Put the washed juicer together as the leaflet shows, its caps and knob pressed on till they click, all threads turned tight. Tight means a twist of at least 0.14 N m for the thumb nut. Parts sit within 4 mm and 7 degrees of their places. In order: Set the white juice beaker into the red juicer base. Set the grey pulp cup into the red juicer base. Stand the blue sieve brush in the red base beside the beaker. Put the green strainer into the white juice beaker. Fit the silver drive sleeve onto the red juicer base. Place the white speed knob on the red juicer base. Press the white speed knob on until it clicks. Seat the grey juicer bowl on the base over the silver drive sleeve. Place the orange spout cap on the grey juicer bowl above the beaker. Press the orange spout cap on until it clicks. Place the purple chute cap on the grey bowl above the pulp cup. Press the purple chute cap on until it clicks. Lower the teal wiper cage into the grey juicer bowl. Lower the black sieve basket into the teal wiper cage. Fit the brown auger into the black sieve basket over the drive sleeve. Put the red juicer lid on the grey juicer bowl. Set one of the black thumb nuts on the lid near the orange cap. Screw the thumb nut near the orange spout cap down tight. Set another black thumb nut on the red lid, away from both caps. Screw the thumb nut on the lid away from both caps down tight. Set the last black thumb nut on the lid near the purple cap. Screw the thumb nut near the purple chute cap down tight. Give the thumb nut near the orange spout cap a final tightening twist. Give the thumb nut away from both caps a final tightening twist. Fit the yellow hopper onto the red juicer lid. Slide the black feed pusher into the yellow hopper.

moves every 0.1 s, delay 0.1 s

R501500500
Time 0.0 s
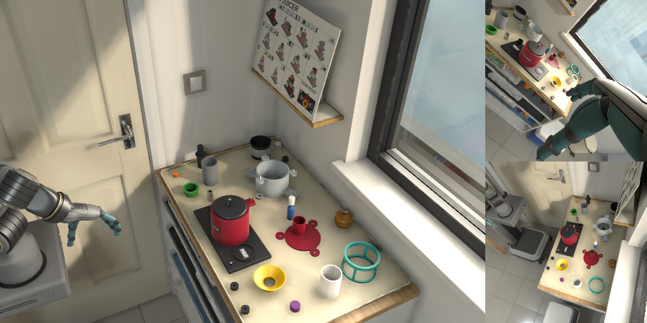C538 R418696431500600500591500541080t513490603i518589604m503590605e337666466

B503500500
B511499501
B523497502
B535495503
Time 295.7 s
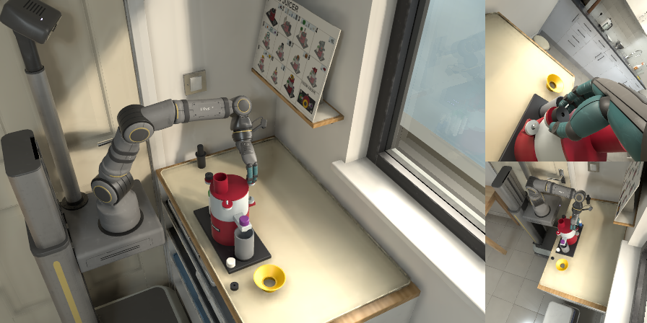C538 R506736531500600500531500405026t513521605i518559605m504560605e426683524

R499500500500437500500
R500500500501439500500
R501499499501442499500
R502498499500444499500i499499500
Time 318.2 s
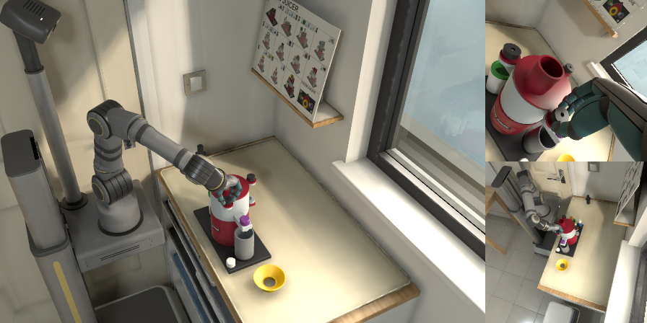C538 R489735504497600505574499568019t511524604i518556605m503555605e407678523

R500502502497564500500i499491497
R501503502497566500500e471505544
R502503502497566500500
R502503502497565501500
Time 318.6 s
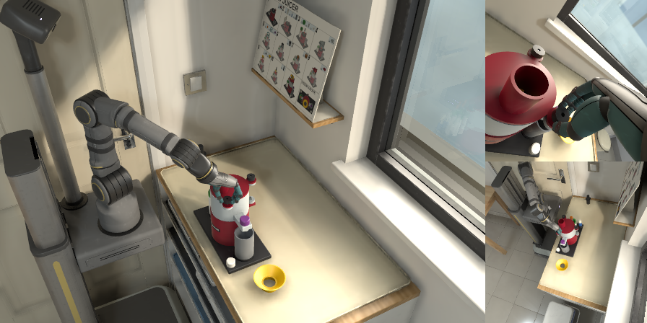C538 R489735504500600504600500496018t510524604i518556605m504555605e395678537

R503503501498565501500t505513497e518512547
R503503501498566501500
R503503500499567501500e545519542
R502503500500568501500
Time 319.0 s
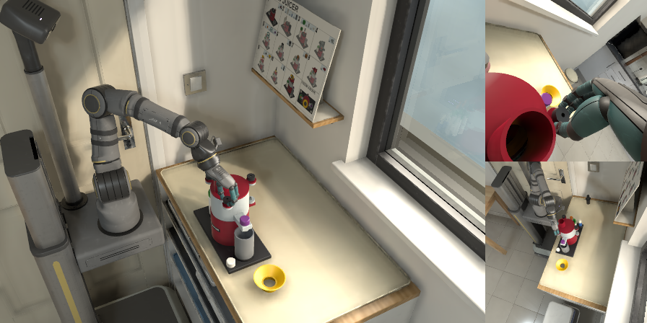C538 R489735504501600501567500425019t510524604i518555605m504555605e398682553

R502503499500568501500
R502503499500568501500e568533518
R502503499500567501500t506513497
R502504499501564501500
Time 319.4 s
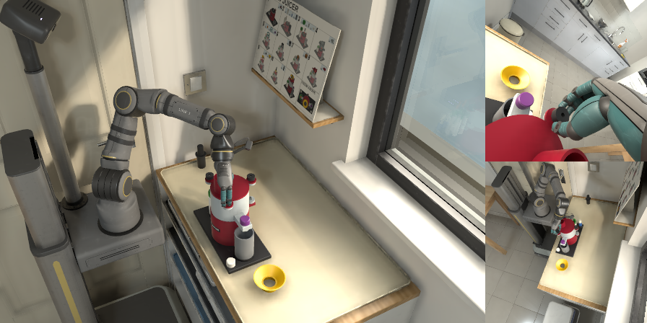C538 R489735504501600500489500401019t511523604i518555605m504554605e419691564

R501504499501546501500
R501503500501524501500
R501503500
hold
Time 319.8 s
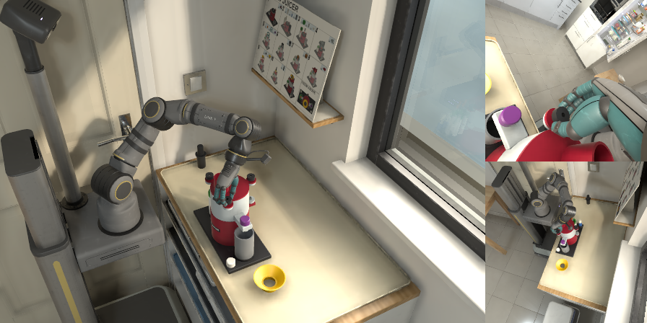C538 R489736504500600499434500425019t511523604i518555605m504554605e436700562

hold
R502502500501499500500t503508498i499495499m500499500
R502502500501496500500t500501500i500499500m500499500
R501502500501487500500t500499500i500501500m500501500
R501502500501475501500t500498500i500502500m500502500
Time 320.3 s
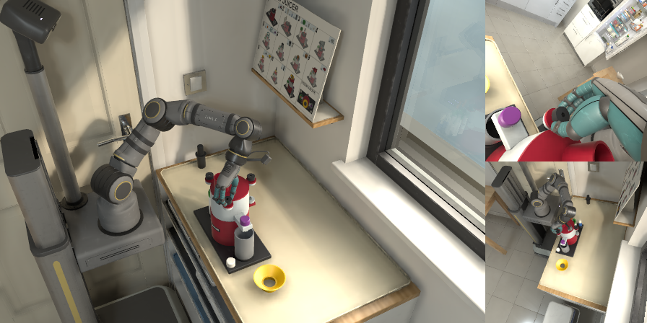C538 R490736504501600499434500425019t512523604i518556605m503554605e436700562

R501500501500458501500t500498500i500502500m500503500
R500498501500443500500t500498500i500503500m500503500
R499498501500435500500i500502500
R499499500500432500500t500498500i501500500
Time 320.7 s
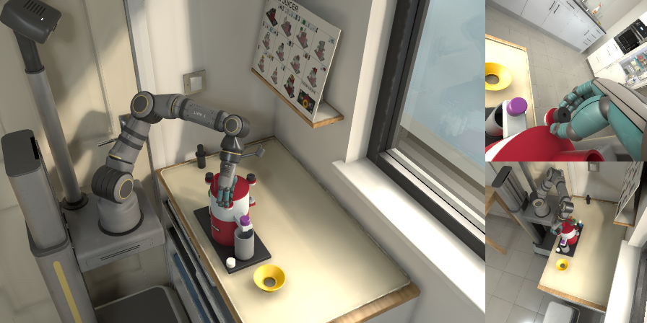C538 R490736504500600500474500404025t512520605i518558605m503557605e424694565

R500499500500432500500t501499500i500500501m500502500
R501500500500432500500t501499500i500501500e446476462
R501500501500432500500
R501500500500432500500
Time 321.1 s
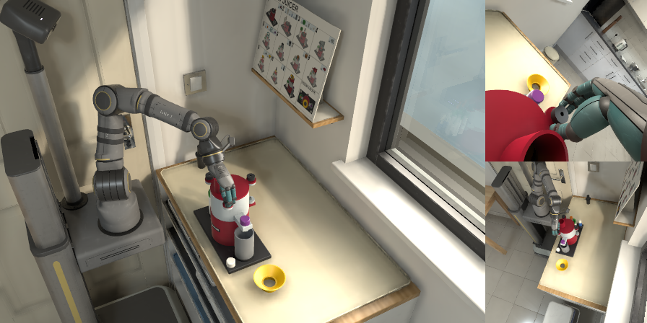C538 R489735504500600501555501416028t512519605i518559606m503559605e401682555

R501500500500432500500
R501500499499432500500
R501499499499432499500
R501499499500431499500
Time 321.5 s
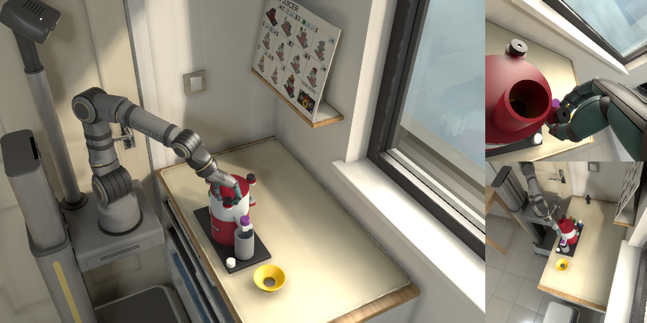C538 R489735504499600501599501485028t512519605i518560605m503560605e393678538

R501499499500431499500
R501499499500431499500
R500500499500432499500
R500500499500436500500e545514465
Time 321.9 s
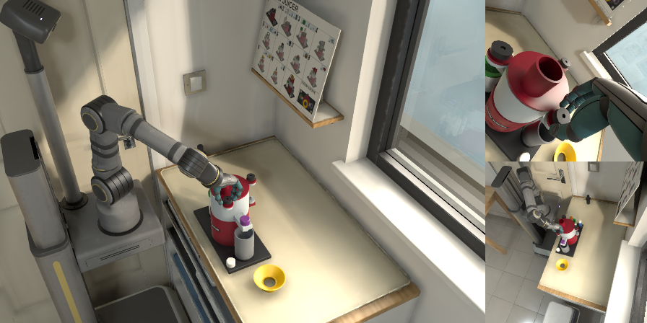C538 R489735504499600500577501564028t512519605i518560605m503560605e405677525

R500500499501455500500
hold
hold
hold
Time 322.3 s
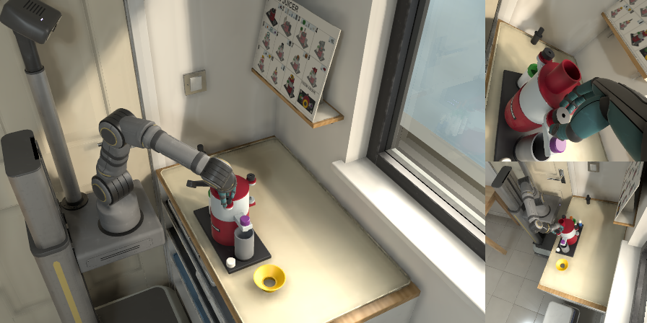C538 R489735504500600500528500596028t512519605i518560605m503560605e418681516

hold
R500500500500501500500t500504500i500498500m500498500
R500500500500504500500t500509500i500493500m500493500
R501500500500513500500t500511500i500489500m500489500
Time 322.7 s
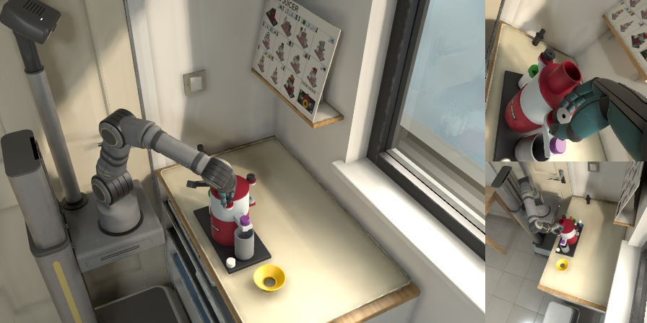C538 R489735504500600500527500596026t512520605i518559605m503559605e418681516

R501500501499525500500t501504499i500499500m500499500
R501500501499542500500t501508498i500498499m500499499
R501501501499555500500t502513495i499496498m500498498
R501500502500563500500i499494498
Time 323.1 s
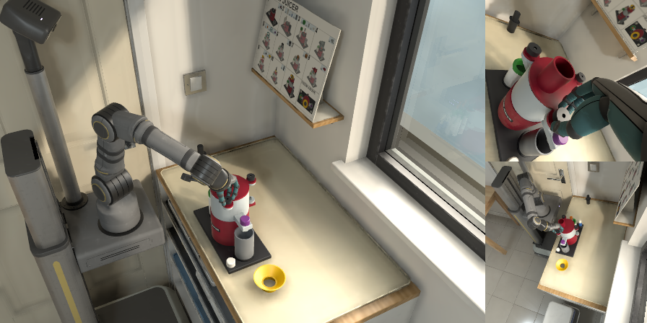C538 R489735504500600500559501581020t512524605i518556605m503557605e412679520

R502500502500566500500t501514496i499492498m500494498
R502500501500567500500
R502499501500567499500e472503537
R502499500500567499500
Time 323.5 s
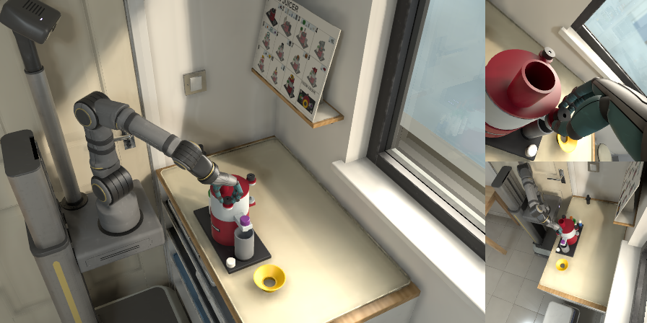C538 R489735504499600500599501512018t512525604i518555605m503556605e397677532

R503499500500567499500
R503499500500567500500e514509540
R503499499499567500500
R502500499499568500500e537511531
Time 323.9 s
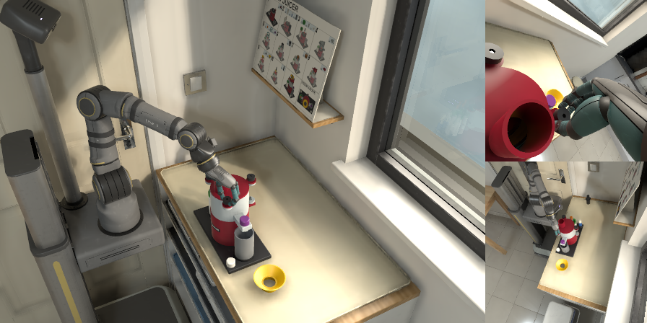C538 R489735504499600501576501436018t512525604i518555605m503556605e395679546

R502499499499568499500
R501499499500568499500e556518524
R501499499500567499500
R501501499500567500500
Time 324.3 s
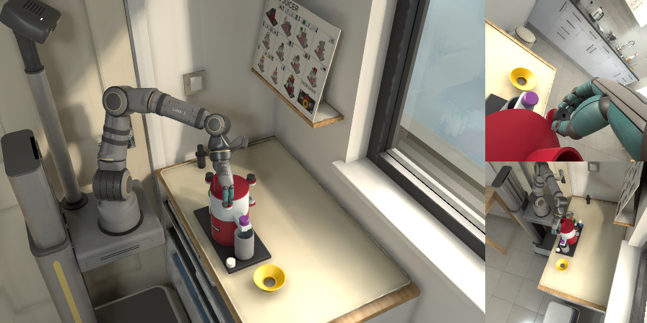C538 R490735504500600500503500400019t512524604i518555605m503556605e410684556

R501501499500563500500
R501502499501544500500
R500501499501522500500
hold
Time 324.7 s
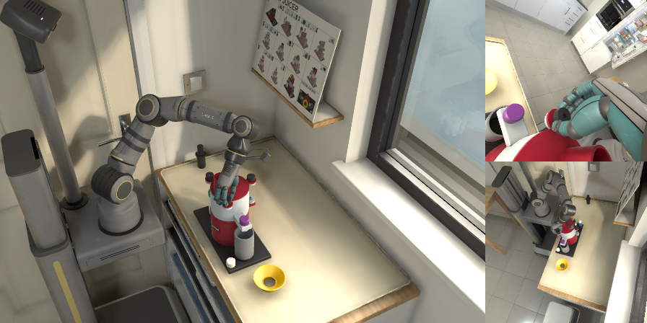C538 R490736504500600500439500420018t511525604i518555605m503556605e432695560

Rt504513496
hold
hold
hold
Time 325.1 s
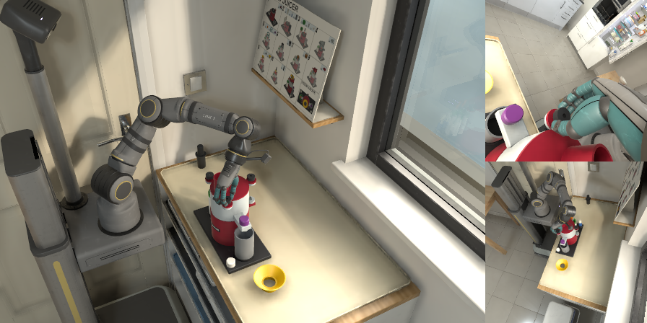C538 R490736504500600500438500422018t512525604i518555605m503556605e433696559

hold
R500499500
hold
hold
R500499499500499500500t500507498i500496499m501497499
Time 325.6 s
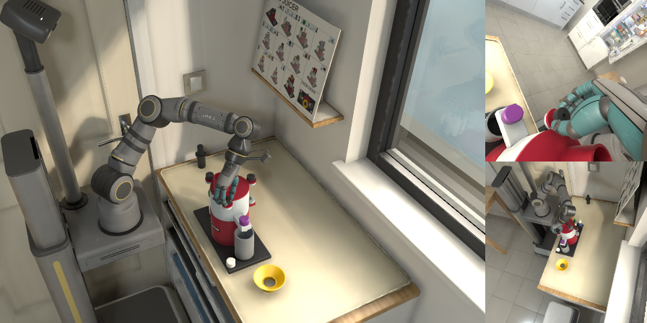C538 R490735504500600500438500422018t513525604i518555605m503556605e433696560

R500499499500496500500t499500500i500499500m500500501
R500499500500487500500t500499500i500501500m500501500
R500499500500475500500t500499500i500502500m500502500
R500499501500458500500t500499500i500503500m500503500e456476499
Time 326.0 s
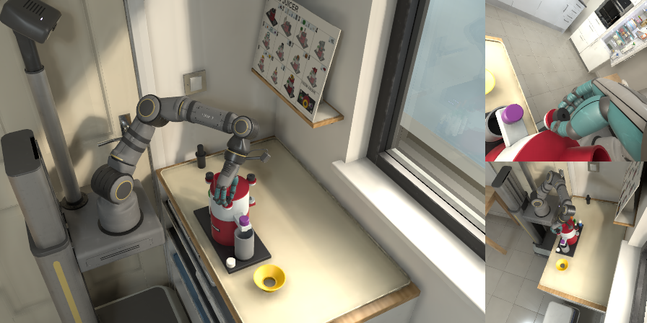C538 R490735504500600500440500420020t513523605i518556605m503557606e432695560

R499499501500444500500t500498500i500503500m500503500
R499500501500436500500t500497500m500502500
R499501500500433500500i500501500e435474474
R501502500500432500500
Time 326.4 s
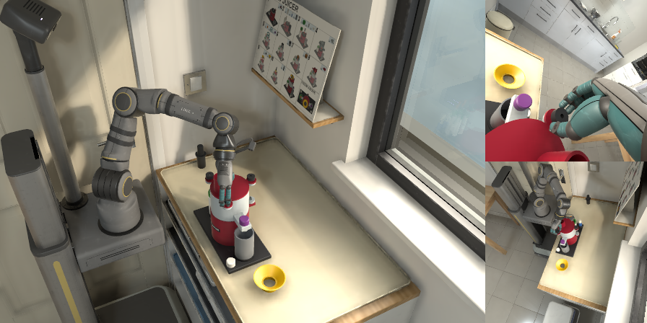C538 R489735504500600500500500400026t513521605i518559605m503560605e413685557

R501502501500432500500
R501501501500433500500
R500500500499434499500
R500499499499435499500
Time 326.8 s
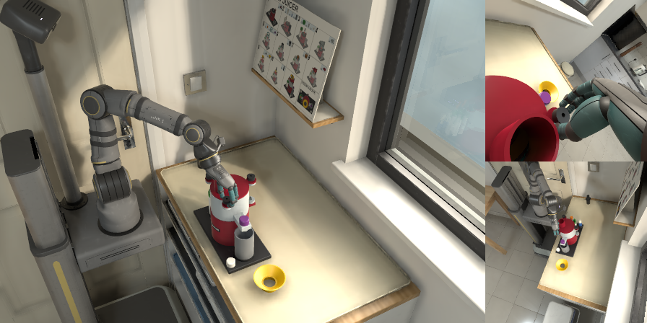C538 R489735504499600501575501433028t513519605i518560605m503560605e395680547

R500499498499435499500
R501499498500434500500
R501499499500433500500
R501499499500432499500
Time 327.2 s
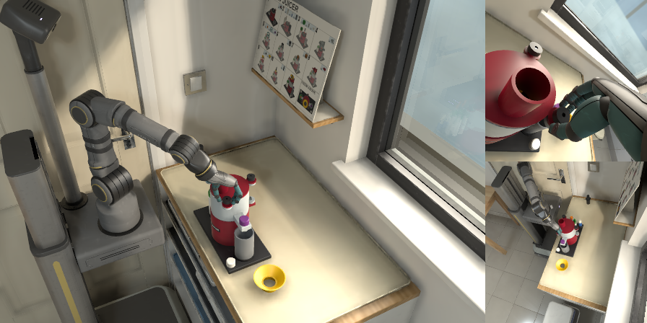C538 R489735504499600500600501497028t513519605i518560605m503560605e394677533

R501499499500431499500
R500500499500431499500
R500500499500433500500e549514467
R500500499501451500500
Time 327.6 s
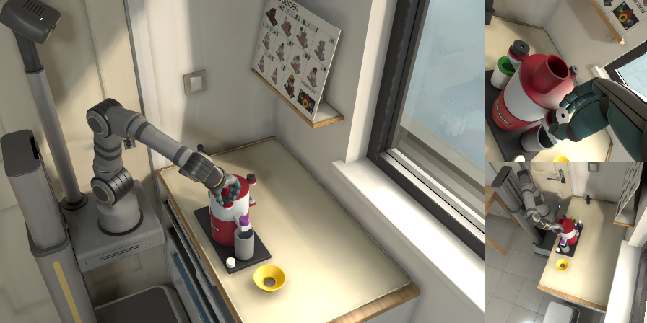C538 R489735504500600500560501580028t513519605i518560605m503560605e410678522

R500500499501474500500
hold
hold
hold
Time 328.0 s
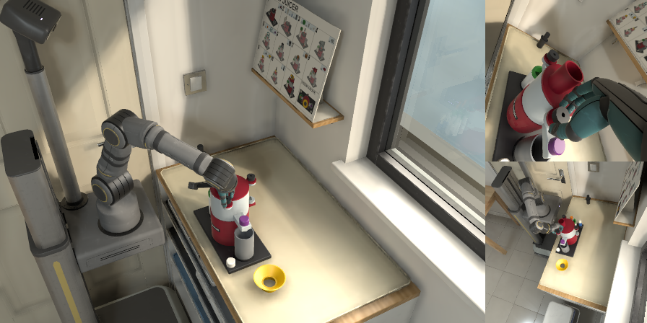C538 R489735504500600500521500598028t513519605i518560605m503560605e419682516

hold
hold
hold
R501500501
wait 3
R500500500500501500500t500505500i500495500m501495500
R500500500500504500500t500506500i500490500m501490500
R500500500500513500500i500492500m500490500
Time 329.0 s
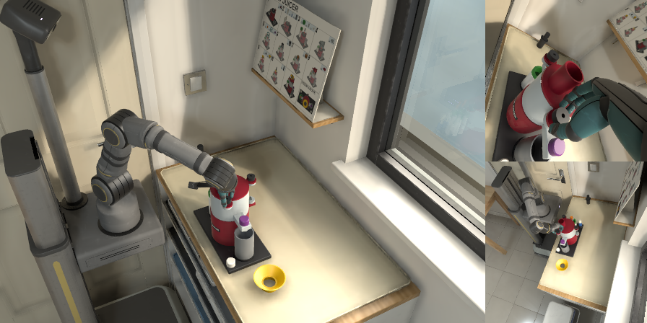C538 R489735504500600500521500598027t513520605i518559605m503559605e419682516

R501500501500525500500t499500500i500499500m500497500
R500500501500541500500t500506498i499497498m500500498
R500500501500555500500t501512497i499494498m500499498
R500500501500563500500t502516495i499492497m500497498
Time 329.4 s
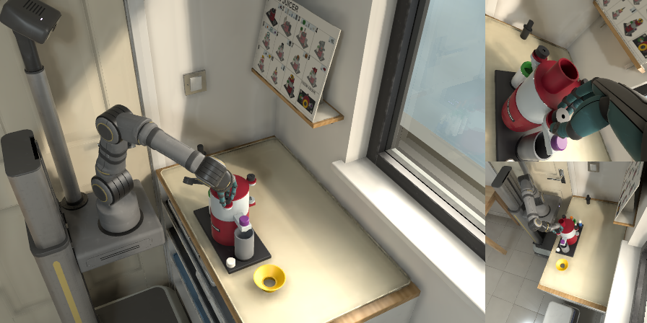C538 R489735504500600500540500592021t512521605i518555606m503554606e413679520

R501499501500566500500t503515496m500495498
R501499501500567500500i500491497
R502499501499567500500
R502499501499566500500e480505535
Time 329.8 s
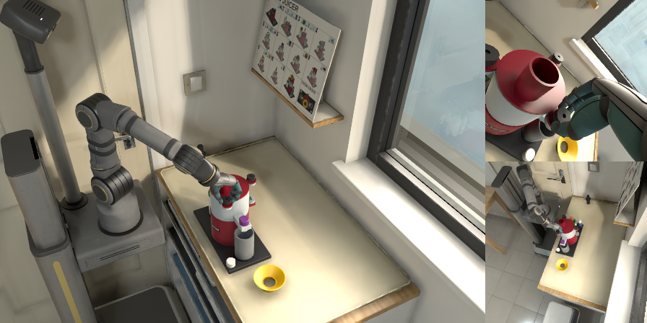C538 R489736504499600501596501528019t512524604i518555605m503555605e397677531

R503499501499565500500
R503499501499565500500
R503499500499566500500e520506532
R502499499499567500500
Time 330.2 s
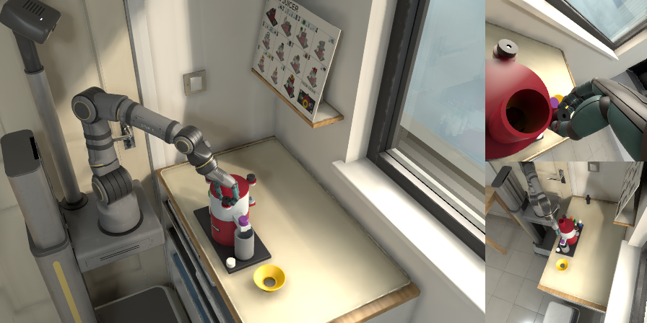C538 R489736505499600501586501450018t512523604i519554605m503555605e393679543

R502500499499567500500e539504512
R502498499499565500500e545505505
R501497499499562500500
R501498499499562500500
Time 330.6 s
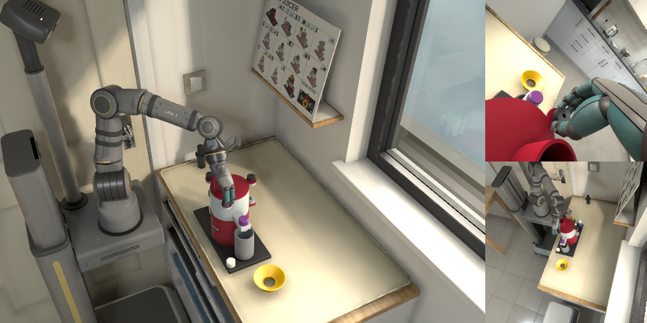C538 R489736504500600501532501405018t512524604i519554605m503555605e405681549

R500499499500563500500
R501501500500551501500
R501501500501529501500
hold
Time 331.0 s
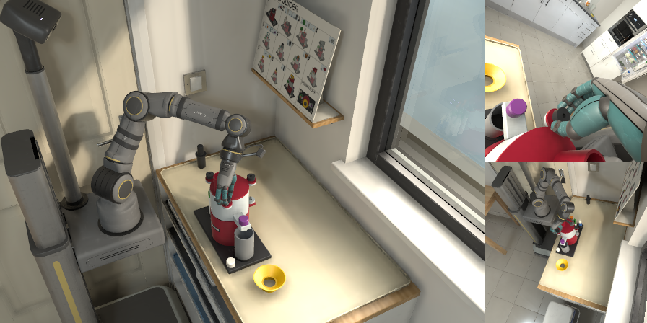C538 R489736504500600499450500413018t512524604i519554605m503555605e426690556

hold
R500499501500500500500
Rt503511497i498492498
R500499501500499500500t501505499i499496499m500498499
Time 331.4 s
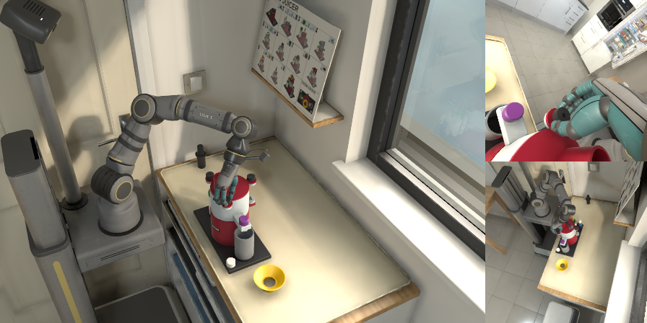C538 R489736504500600500442500418018t513524604i519555605m503555605e430692556

R500499500500498500500t499500500i501500500m500501500
R500499500500491500500t499499500i501500500
R500499500500481500500t499498500i500501500m500502500
R500499500500466499500t500498500i500502500m500502500e463479492
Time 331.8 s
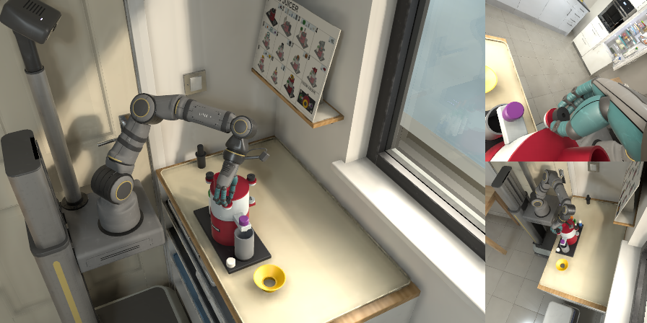C538 R489736504500600500445500416021t513523605i519556606m503557605e428691556

R500498500500453499500t500497500i500503500m500503500
R500501501500442500500t500497500e442475482
R500502501500436501500e444484490
R500502501500433501500i499501500
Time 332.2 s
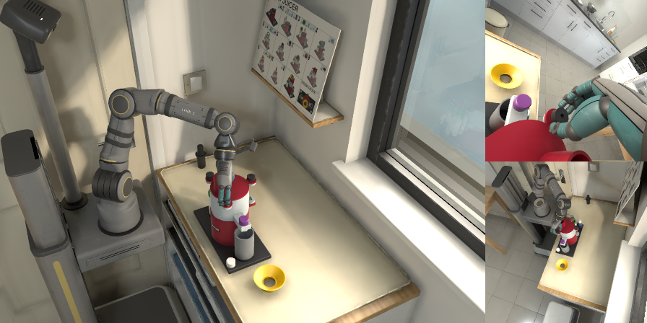C538 R489735504501600500494500400026t513520605i519559606m503559605e412683552

R500500501500432500500
R500499500500433499500
R500499499500434499500
R500499499500435499500
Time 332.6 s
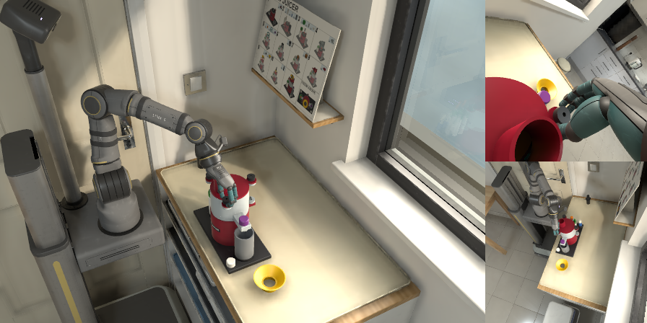C538 R489736505499600501570501429028t513519605i518560606m503560605e395679547

R501499499499435499500
R501500499499435499500
R501500499499433499500
R501500498500432500500
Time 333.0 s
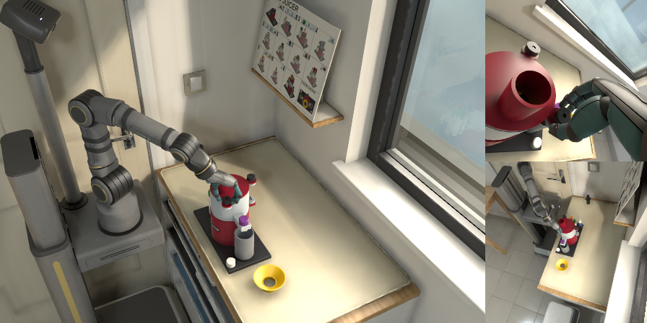C538 R488736505499600501600501491028t513519605i518560606m503560605e393677534

R501499498500431500500
R501499499500431500500
R500500499500432499500e551513469
R500500499501439500500
